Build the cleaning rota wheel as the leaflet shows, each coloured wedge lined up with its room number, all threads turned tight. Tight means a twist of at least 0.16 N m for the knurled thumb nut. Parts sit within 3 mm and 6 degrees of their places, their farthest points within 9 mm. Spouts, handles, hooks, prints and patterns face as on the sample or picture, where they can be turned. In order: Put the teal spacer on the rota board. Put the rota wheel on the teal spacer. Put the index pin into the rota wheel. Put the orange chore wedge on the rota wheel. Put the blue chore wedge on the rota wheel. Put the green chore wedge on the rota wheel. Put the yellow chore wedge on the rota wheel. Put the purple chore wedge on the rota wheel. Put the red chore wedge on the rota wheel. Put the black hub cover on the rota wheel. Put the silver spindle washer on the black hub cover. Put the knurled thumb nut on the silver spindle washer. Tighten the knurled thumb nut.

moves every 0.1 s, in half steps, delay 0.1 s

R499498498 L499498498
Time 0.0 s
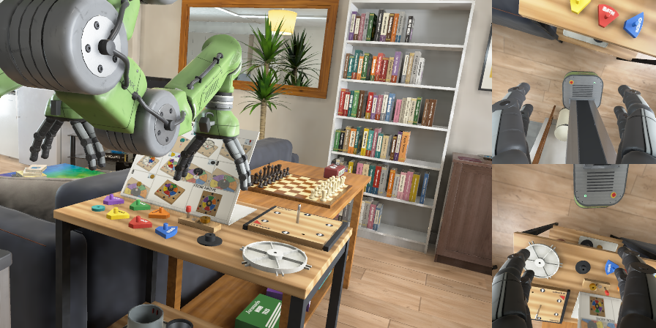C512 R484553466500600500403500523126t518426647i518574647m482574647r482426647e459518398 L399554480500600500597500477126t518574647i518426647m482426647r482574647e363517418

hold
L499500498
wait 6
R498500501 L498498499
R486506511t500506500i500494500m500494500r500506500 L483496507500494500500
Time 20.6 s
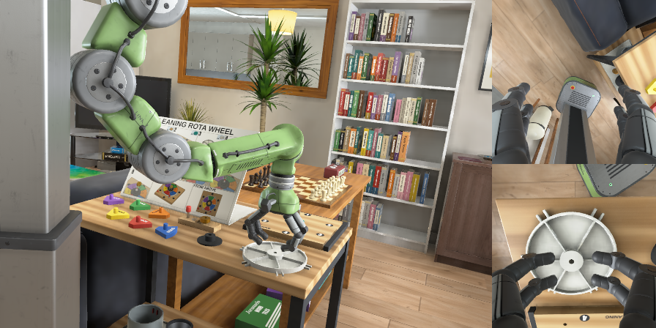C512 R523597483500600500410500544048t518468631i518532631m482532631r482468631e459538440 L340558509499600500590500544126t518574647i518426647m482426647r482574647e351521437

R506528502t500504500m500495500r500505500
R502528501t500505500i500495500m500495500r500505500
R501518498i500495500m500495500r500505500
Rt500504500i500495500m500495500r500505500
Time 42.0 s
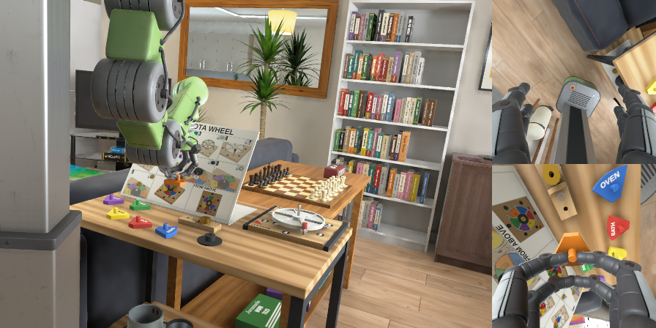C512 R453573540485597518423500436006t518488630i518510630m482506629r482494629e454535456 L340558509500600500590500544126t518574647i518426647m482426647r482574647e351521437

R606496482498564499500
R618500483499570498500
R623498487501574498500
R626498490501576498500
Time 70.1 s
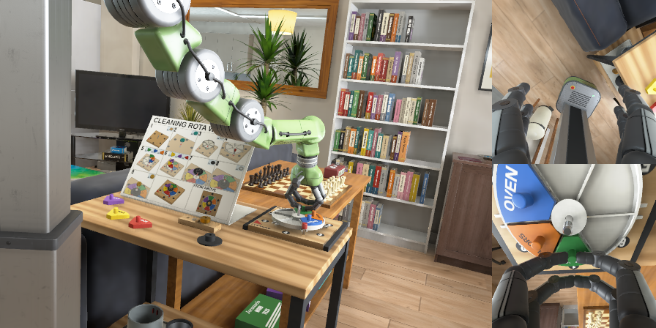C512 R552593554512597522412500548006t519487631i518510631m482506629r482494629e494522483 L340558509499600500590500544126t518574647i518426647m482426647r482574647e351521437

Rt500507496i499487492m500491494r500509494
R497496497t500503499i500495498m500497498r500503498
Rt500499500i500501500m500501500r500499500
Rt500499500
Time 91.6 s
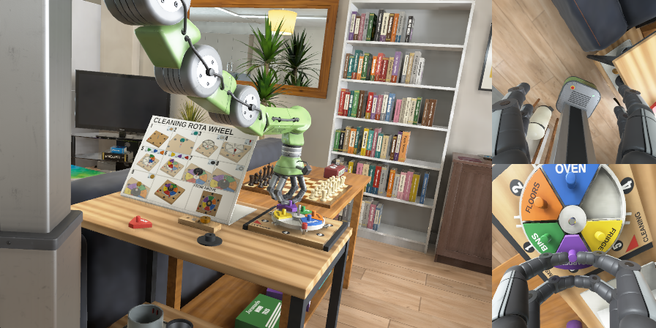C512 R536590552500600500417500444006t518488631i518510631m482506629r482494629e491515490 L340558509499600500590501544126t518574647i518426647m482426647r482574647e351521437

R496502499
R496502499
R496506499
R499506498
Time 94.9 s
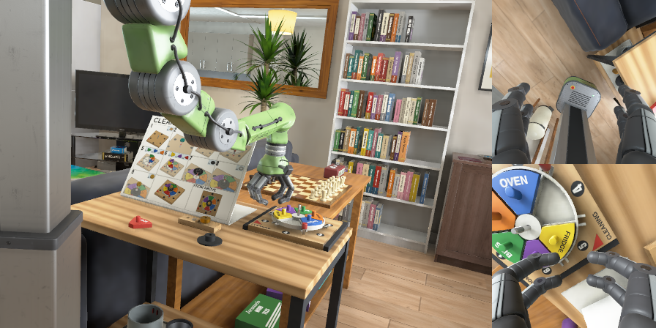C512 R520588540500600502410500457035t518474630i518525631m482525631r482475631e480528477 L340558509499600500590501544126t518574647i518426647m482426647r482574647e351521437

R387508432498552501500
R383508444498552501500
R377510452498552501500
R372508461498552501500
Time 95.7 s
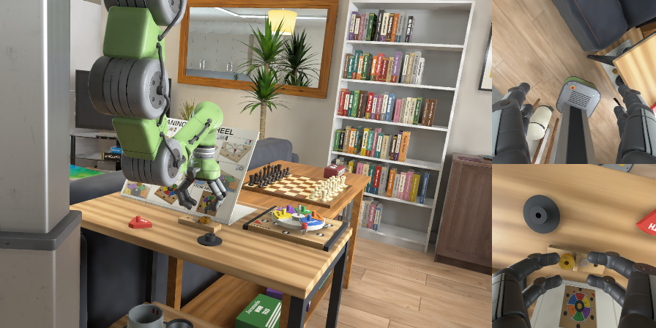C512 R470591522501600501404501530035t518474630i518525631m482525631r482475631e454543449 L340558509499600500590501544126t518574647i518426647m482426647r482574647e351521437

R368510495499552502500
R375512498499544502500
R386514497499534502500
R415518497499520504500
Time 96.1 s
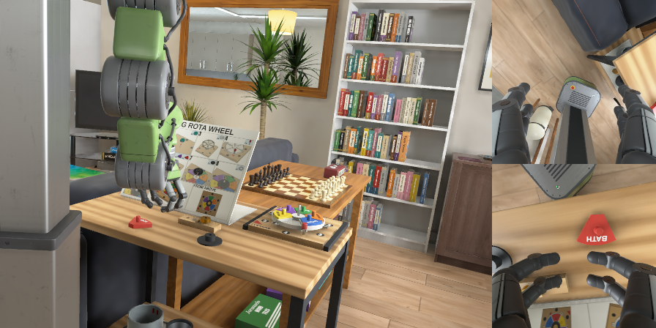C512 R444594522502600500419501559035t518474630i518525631m482525631r482475631e450545446 L340558509499600500590501544126t518574647i518426647m482426647r482574647e351521437

R444520498501510504500
R475512499
R492504498
R498500499500500500500
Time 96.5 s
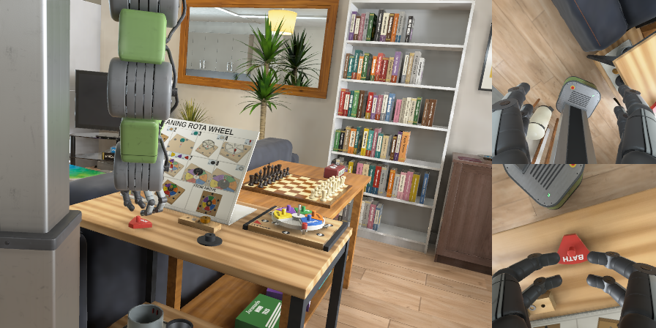C512 R434597522500600500424500564035t518474630i518525631m482525631r482475631e449547447 L340558509500600500590500544126t518574647i518426647m482426647r482574647e351521437

hold
hold
R501498498
hold
R502504499t500507500i500495500m500495500r500505500
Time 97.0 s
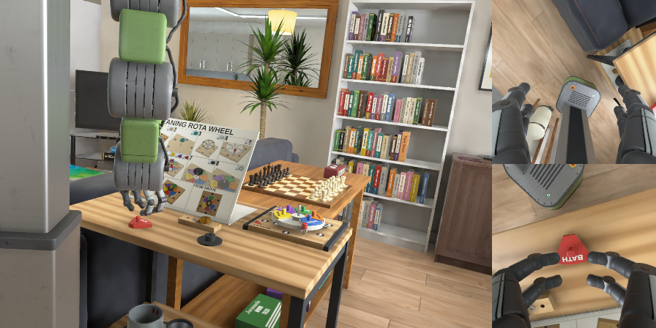C512 R434597522500600500424500565035t518474630i518525631m482525631r482475631e449547447 L340558509500600500590500544126t518574647i518426647m482426647r482574647e351521437

R504512499500498500500
R505518497i500495500m500495500r500505500
R502522499i500495500m500495500r500505500
R501518498i500495500m500495500r500505500
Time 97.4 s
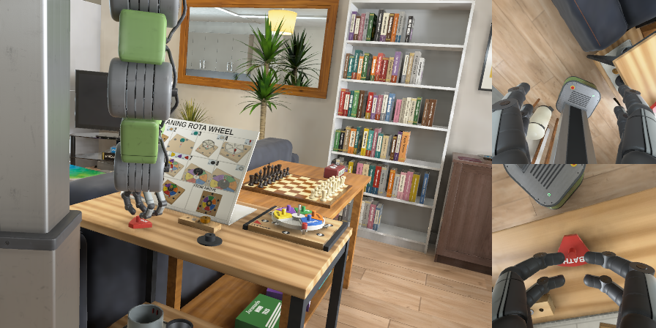C512 R435600522500600500423501564024t518481630i518521631m482521631r482479631e449547447 L340558509500600500590500544126t518574647i518426647m482426647r482574647e351521437

R501510498t500501500i500495500m500495500r500505500
Rt500502500i500495500m500495500r500505500
Rt500503500i500495500m500495500r500505500
Rt500504500i500495500m500495500r500505500
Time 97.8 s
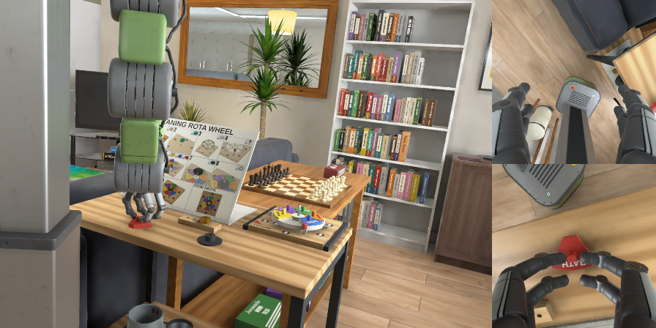C512 R435602522500600500423500564016t518483630i518515631m482515631r482485631e449547447 L340558509500600500590500544126t518574647i518426647m482426647r482574647e351521437

Rt500504500i500495500m500495500r500505500
Rt500504500i500495500m500495500r500505500
Rt500499500i500499500m500495500r500505500
Rm500495500r500505500
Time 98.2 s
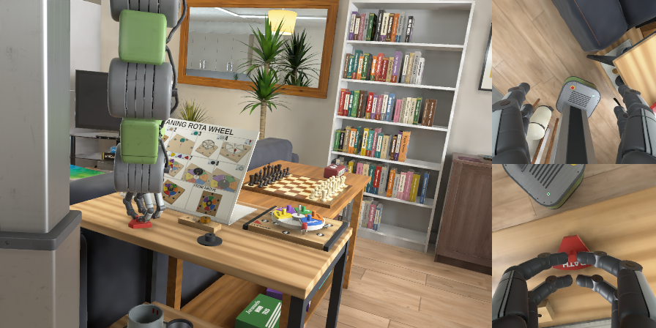C512 R435602522500600500423500564009t518486631i518511631m482509631r482491631e449547447 L340558509500600500590500544126t518574647i518426647m482426647r482574647e351521437

Rt500502499i500496498m500498499r500502499
Rt500507497i500491495m500494495r500506495
Rt500510495i500486492m500489492r500511492
Rt500510494i500485491m500488491r500512491
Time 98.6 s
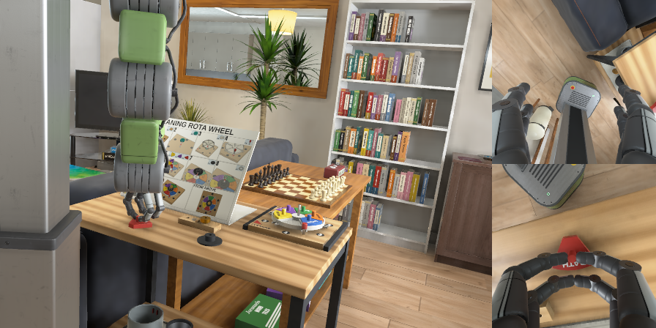C512 R435602522500600500423500564007t518487630i518510631m482506629r482494629e449547447 L340558509500600500590500544126t518574647i518426647m482426647r482574647e351521437

Rt500510495i500485491m500488493r500512493
Rt500510495
R502498499
hold
R502500499
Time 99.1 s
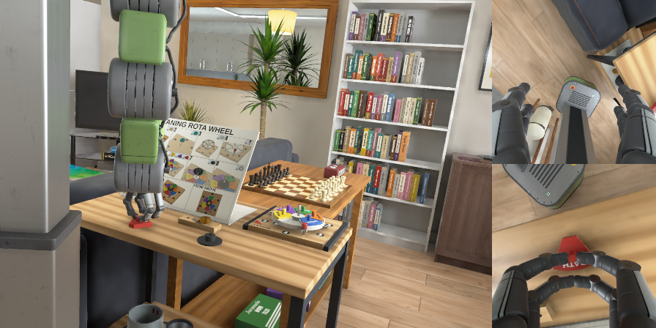C512 R435602522500600500423500564006t518487630i518510631m482506629r482494629e449547447 L340558509500600500590500544126t518574647i518426647m482426647r482574647e351521437

hold
hold
R504480499
R513464500500498500500
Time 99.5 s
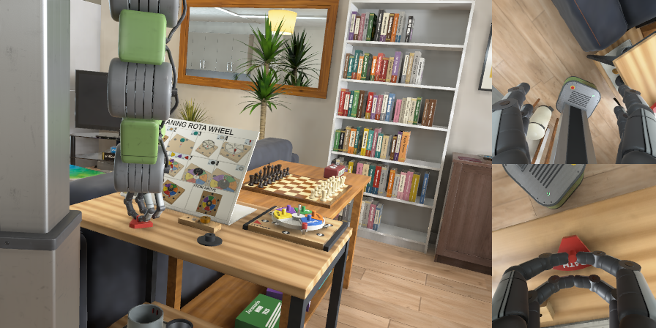C512 R435602522500600500423500564006t518487630i518510631m482506629r482494629e449547447 L340558509500600500590500544126t518574647i518426647m482426647r482574647e351521437

R532454499500486500500
R552456499500470500500
R575464502500442500500
R589476502500418500500
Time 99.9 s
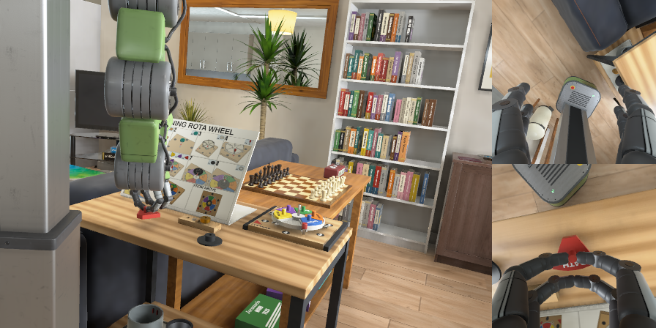C512 R441593522500600500417500556006t518487630i518510631m482506629r482494629e450546447 L340558509500600500590500544126t518574647i518426647m482426647r482574647e351521437

R596486502500406500500
R596492502500402500500
R598494502501398498500
R598496500501398498500
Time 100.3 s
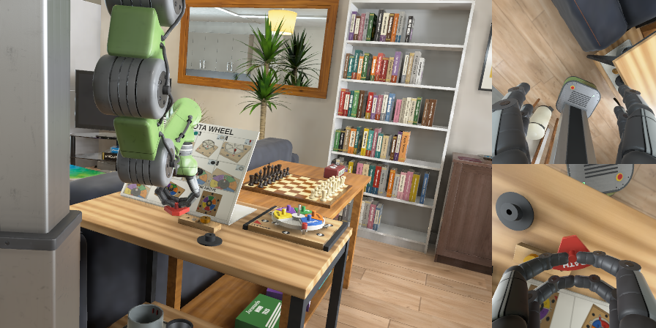C512 R460590523499600500400499496006t518487630i518510631m482506629r482494629e452543447 L340558509500600500590500544126t518574647i518426647m482426647r482574647e351521437

R598496500501398498500
R598496500501398498500
R598496500501398498500
R596496502501400498500
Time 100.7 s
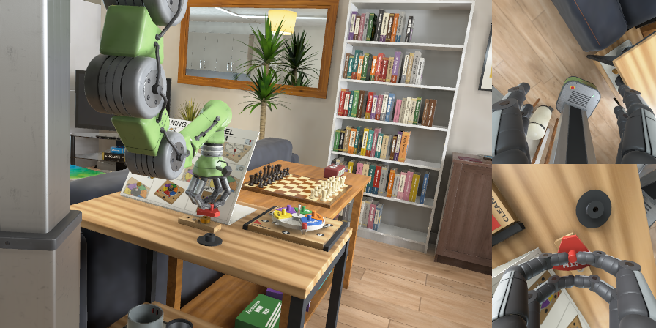C512 R481589523499600500428499431006t518487630i518510631m482506629r482494629e457540451 L340558509500600500590500544126t518574647i518426647m482426647r482574647e351521437

R598494502501400498500
R598494502501400498500
R598494502502398499500
R596496500502398499500
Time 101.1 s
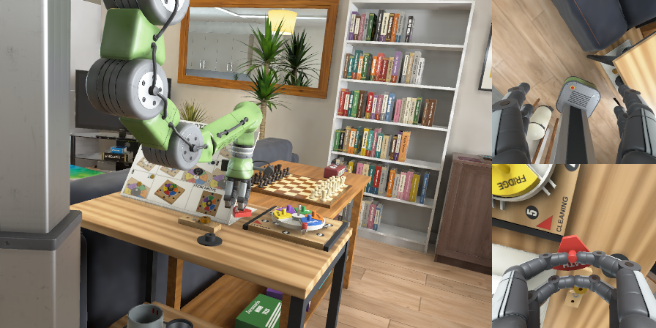C512 R501589524499600500491499400006t518487630i518510631m482506629r482494629e464535457 L340558509500600500590500544126t518574647i518426647m482426647r482574647e351521437

R596494500502400499500
R598496500501402498500
R598498500501414498500
R592502501501432498500
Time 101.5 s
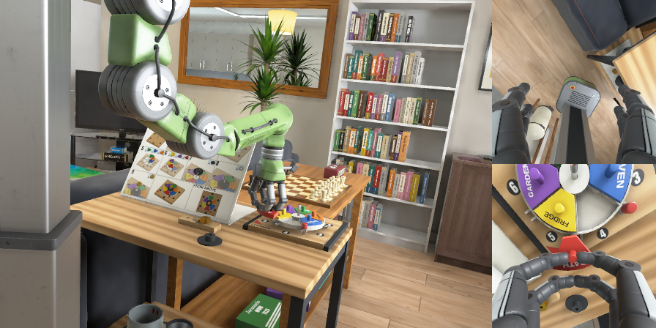C512 R522588524499600500559500419006t518487630i518510631m482506629r482494629e474529464 L340558509500600500590500544126t518574647i518426647m482426647r482574647e351521437

R571506501502458499500
R546508499502482499500
R521506498
hold
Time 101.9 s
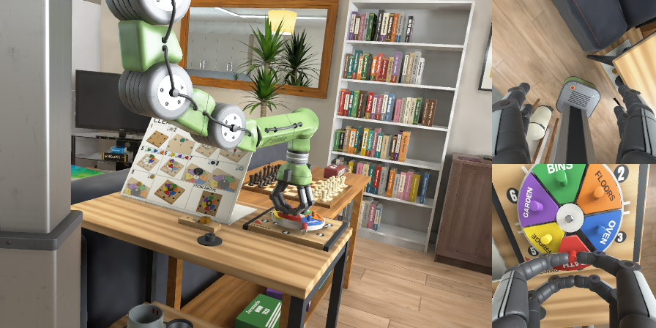C512 R537590524499600500582501443006t518487630i518510631m482506629r482494629e484525469 L340558509499600500590500544126t518574647i518426647m482426647r482574647e351521437

hold
hold
hold
hold
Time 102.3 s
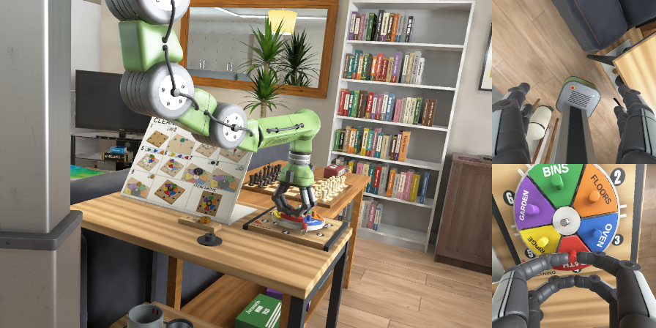C512 R538590524500600500582500443006t518487630i518510631m482506629r482494629e484525469 L340558509499600500590500544126t518574647i518426647m482426647r482574647e351521437

hold
R496498499
hold
hold
hold
